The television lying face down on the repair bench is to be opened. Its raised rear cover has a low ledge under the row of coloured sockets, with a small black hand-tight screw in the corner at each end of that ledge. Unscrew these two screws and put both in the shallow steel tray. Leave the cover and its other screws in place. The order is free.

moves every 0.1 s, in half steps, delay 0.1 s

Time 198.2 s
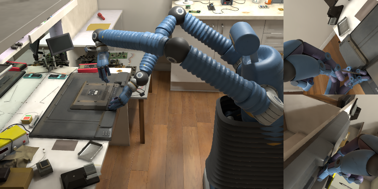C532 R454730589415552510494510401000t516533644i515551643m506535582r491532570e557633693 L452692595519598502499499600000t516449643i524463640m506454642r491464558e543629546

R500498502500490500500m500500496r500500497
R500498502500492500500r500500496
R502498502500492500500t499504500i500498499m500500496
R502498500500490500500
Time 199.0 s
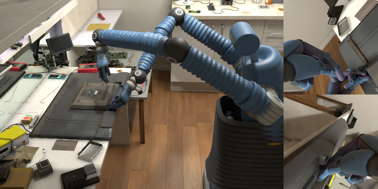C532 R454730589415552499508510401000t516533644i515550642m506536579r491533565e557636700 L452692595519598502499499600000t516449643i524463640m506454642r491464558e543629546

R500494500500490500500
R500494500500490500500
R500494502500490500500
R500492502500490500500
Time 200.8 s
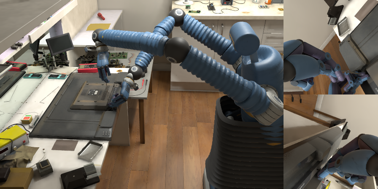C532 R454728590416552484525510404000t516535644i515548642m507535578r491533565e558639705 L452691595519598502499499600000t516449643i524463640m506454642r491464558e543629546

R501494496500512500500t499502499m500500498 L504498499
R501492494500526500500t499498499i500501500m500499499r500499501 L504500499e484524497
R504490490500536502500t499492500i500508501m499499502r500499504 L505502497500504500500e484526489
R504490488502538502500t499487500i500512501m499500503r500499505 L505508495500508500500e484524487
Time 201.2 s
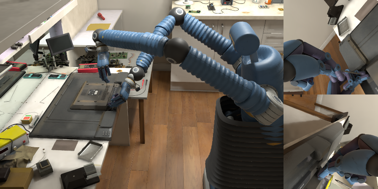C532 R454727590415552497510509401000t517533644i515551642m506535579r491532566e559635700 L452692595519598501500499600000t516449643i524463640m506454642r491464558e542630544

R502494490502538500500m500500503r500499504 L505514497500514500500
R501492492500534500500i500505500r500500502 L506516499502518500500
R503494496500520500500e491498468 L508520501500518500500
L506522501500518502500
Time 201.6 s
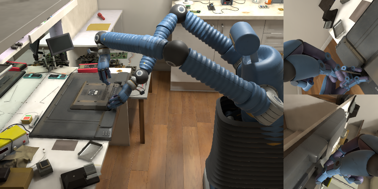C532 R454727589416552516488510401007t517526644i515561642m506534582r491531570e559629690 L453696594519598499511498599000t516449643i524463640m506454642r491464558e542630540

L504520503500514502500
L502512500
L502504500500502500500
L502500498
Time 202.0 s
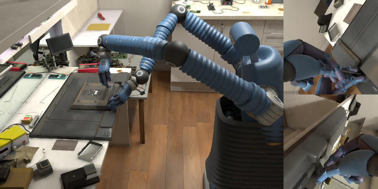C532 R454727589416552516488510401007t517526644i515561642m506534582r491532570e559629690 L453700595519598498518499598000t516449643i524463640m506454642r491464558e542630539

hold
Rt499496499
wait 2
L504498501
L506500499
L506500499
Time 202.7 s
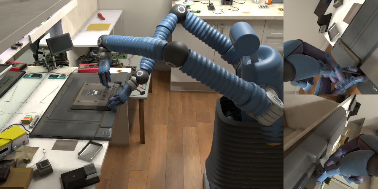C532 R454727589416552516488510401006t517526644i515561642m506534582r491532570e559629690 L453700595519598498518499598000t516449643i524463640m506454642r491464558e542630538

L504500499
Rt499495498 L502502500
L502502500500502500500
L504500499500512500500
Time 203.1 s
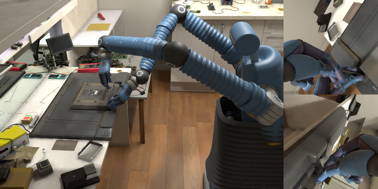C532 R454727589416552516488510401005t517528644i515561642m506534582r491532570e559629690 L453701595519598498518499598000t516449643i524463640m506454642r491464558e541631538

L506498499500524500500e492510485
L509500497500536500500e491512466
L511500496500544500500
L513500496500552500500
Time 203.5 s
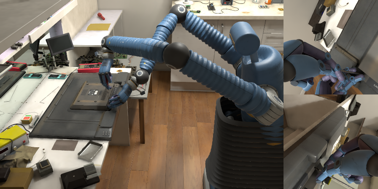C532 R454727589416552516488510401005t517528644i515561642m506534582r491532570e559629690 L455702594518598493541499591000t516449643i524463640m506454642r491464558e542629532

L513502496500552500500e500504451
L509502497502534500500e494514464
R502496498500502500500 L504500499502514500500
hold
